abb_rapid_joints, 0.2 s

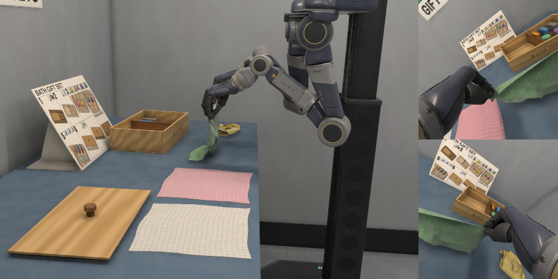R joints -88 -11 48 134 153 88 -133, 385 -104 188, 26 6 -96, 95 -19 24, 0, tips 15 49 123, 22 55 127, 2 50 125, -12 47 122, -28 49 109. L joints -6 -12 -12 136 -11 -73 16, 388 121 180, 24 -10 -97, -97 0 -24, 0, tips 14 -43 124, 22 -48 125, 6 -50 125, -13 -47 122, -28 -49 109. Torso joints 637. Base. Camera 262 1563 475, 9 -96 -26, -100 -10 2
T_ROB_R: MoveAbsJ [-87.9,-10.5,48.4,133.7,152.5,88.2,-133.3], vmax, fine, tool0;
T_ROB_R: g_MoveTo 0.0;
T_ROB_R: Set_thumb [14.5,48.7,123.2];
T_ROB_R: Set_index [22.2,54.7,126.9];
T_ROB_R: Set_middle [1.9,50.3,125.3];
T_ROB_R: Set_ring [-12.5,46.7,121.9];
T_ROB_R: Set_little [-28.0,48.9,109.5];
T_ROB_L: MoveAbsJ [-6.3,-12.1,-11.7,135.5,-11.2,-72.9,16.2], vmax, fine, tool0;
T_ROB_L: g_MoveTo 0.0;
T_ROB_L: Set_thumb [14.4,-43.1,124.1];
T_ROB_L: Set_index [21.8,-47.7,124.8];
T_ROB_L: Set_middle [5.8,-50.1,125.3];
T_ROB_L: Set_ring [-12.7,-46.7,121.7];
T_ROB_L: Set_little [-27.5,-49.1,108.7];
Set_torso [636.8];
Set_base [0.0,0.0,0.0];

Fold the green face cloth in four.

T_ROB_R: MoveAbsJ [-86.8,-15.1,43.8,134.3,153.1,88.6,-127.8], vmax, fine, tool0;
T_ROB_R: Set_thumb [19.4,79.0,106.3];
T_ROB_R: Set_index [18.4,30.6,116.2];
T_ROB_R: Set_middle [4.9,40.1,120.1];
T_ROB_R: Set_little [-27.9,48.8,109.4];
T_ROB_L: MoveAbsJ [-6.7,-16.3,-11.9,136.1,-12.2,-70.5,16.7], vmax, fine, tool0;
T_ROB_L: Set_thumb [20.1,-77.3,104.7];
T_ROB_L: Set_index [18.3,-28.7,115.1];
T_ROB_L: Set_middle [5.1,-39.7,119.7];
T_ROB_L: Set_little [-27.6,-49.0,108.7];
Set_base [0.0,-0.2,0.0];
